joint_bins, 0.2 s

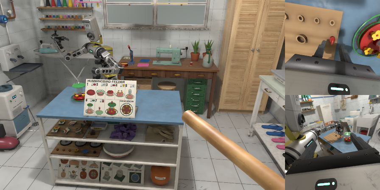R joints 59 26 3 99 -53 97 -25, 367 -153 446, -22 97 -7, 97 23 6, 110. L joints -24 68 38 90 -110 102 30, 297 587 70, 0 0 -100, 68 -73 0, 43. Torso joints 366. Base. Camera 952 2350 880, -50 -76 -42, -84 55 0

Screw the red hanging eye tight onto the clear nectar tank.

128 128 128 128 128 128 128 255 129 127 120 124 127 120 127 100 128 128 128 128
